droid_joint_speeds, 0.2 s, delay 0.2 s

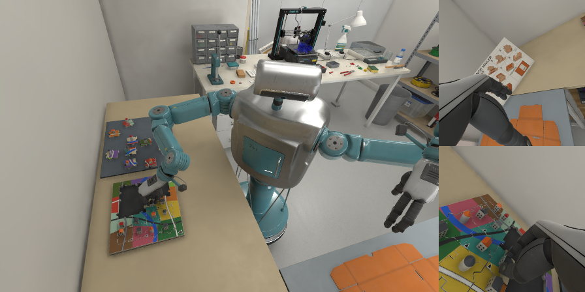R joints 94 41 -81 106 40 -99 94, 612 -236 833, 6 -5 -100, 82 -57 8, 3, tips 16 33 124, 16 58 126, 7 44 65. L joints 65 107 2 115 111 -96 25, 360 421 1127, 0 0 -100, -100 0 0, 96, tips 15 12 123, 21 -106 124, 4 -106 125. Torso joints 159. Base. Camera 863 223 1578, -62 -40 -68, -58 81 5

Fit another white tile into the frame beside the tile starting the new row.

[0.00, 0.00, 0.00, 0.00, 0.00, -0.01, 0.00, 0.93, 0.000, -0.021, 0.003, -0.003, 0.028, 0.006, 0.000, 0.000, 0.000, 0.00, 0.00, 0.00, 0.00, 0.00, 0.00, 0.00, 0.00, 0.000, 0.000, 0.000, 0.000, 0.000, 0.000, 0.000, 0.000, 0.000, 0.000, 0.000, 0.000, 0.00]
